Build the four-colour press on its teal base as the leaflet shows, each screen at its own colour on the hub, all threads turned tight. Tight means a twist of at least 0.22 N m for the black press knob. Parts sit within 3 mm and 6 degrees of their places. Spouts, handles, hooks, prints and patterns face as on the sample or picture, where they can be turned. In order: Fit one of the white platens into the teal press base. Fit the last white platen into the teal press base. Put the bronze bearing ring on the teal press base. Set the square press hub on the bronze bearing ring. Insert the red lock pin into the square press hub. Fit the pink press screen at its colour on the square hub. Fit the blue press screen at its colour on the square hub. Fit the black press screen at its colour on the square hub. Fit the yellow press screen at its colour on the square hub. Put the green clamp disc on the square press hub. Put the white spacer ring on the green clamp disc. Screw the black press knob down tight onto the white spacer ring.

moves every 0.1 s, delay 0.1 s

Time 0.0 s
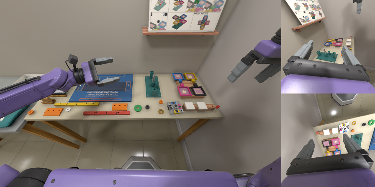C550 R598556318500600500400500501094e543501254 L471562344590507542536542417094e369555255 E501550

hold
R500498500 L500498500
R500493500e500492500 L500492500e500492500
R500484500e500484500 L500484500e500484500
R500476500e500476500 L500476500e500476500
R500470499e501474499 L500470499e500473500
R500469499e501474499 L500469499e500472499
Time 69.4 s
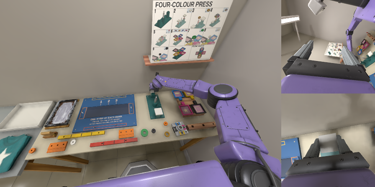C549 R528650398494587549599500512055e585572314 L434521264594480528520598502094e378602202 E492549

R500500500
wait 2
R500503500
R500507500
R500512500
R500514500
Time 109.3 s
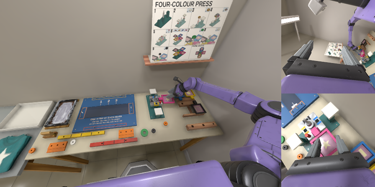C549 R558643377448581528548500588050e618571289 L434521264594480528520598502094e378602202 E492549

R548508514501541501500
R548512513501541501500
R547517512501539501500
R545521511501537501500
R537520509501531500500
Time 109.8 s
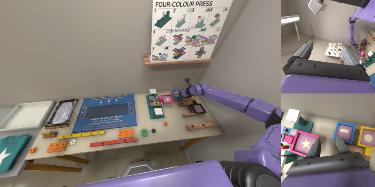C549 R579647383473579555590500544050e623570282 L434521264594480528520598502094e378602202 E492549

R527516506501523500500
R516510504500515500500
hold
R503501501
hold
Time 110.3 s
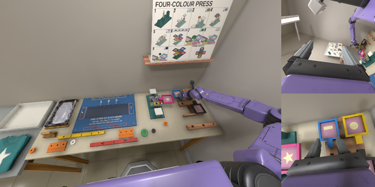C549 R590654385492579561599501512050e622571283 L434521264594480528520598502094e378602202 E492549

hold
hold
R500504500500500499487
R500508499
R500516499e497506504
R500521500e496509505
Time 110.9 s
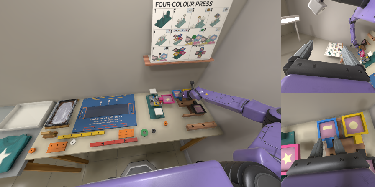C549 R591655386493579561599500512037e622571283 L434521264594480528520598502094e378602202 E492549

R501523500
R501521500
R500515500
R500509500
R500504500
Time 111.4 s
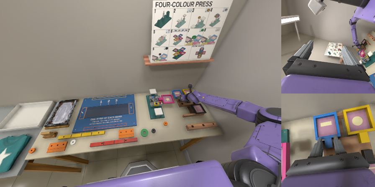C549 R591664385493579561599500512037e620575286 L434521264594480528520598502094e378602202 E492549

hold
hold
hold
R500500500500500500463
hold
